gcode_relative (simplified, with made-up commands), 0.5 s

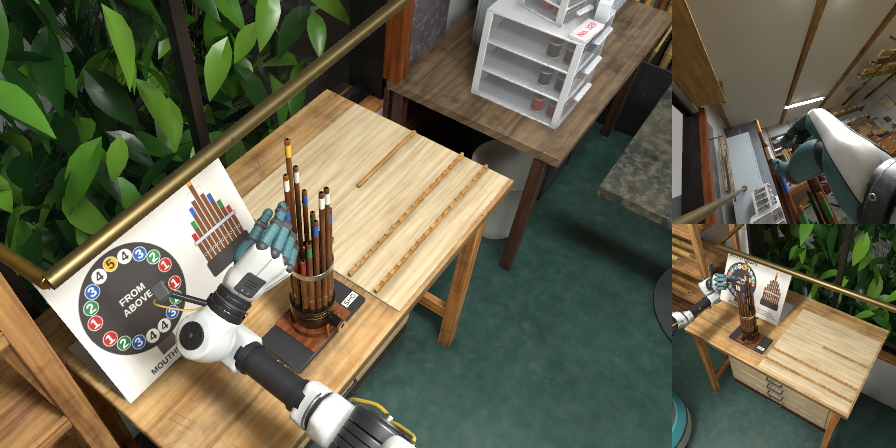R 476 -587 388, 10 -98 17, -68 6 73, 13, tips 15 27 124, 15 66 126, 6 44 74, -10 40 66, -21 39 59. Base. Camera 139 -11 1136, 24 -60 -76, -93 -37 0

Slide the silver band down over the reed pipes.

G91 G1 X-1.2 Y-20.1 Z14.1 A-5.1 B3.4 C-1.7 S13.8
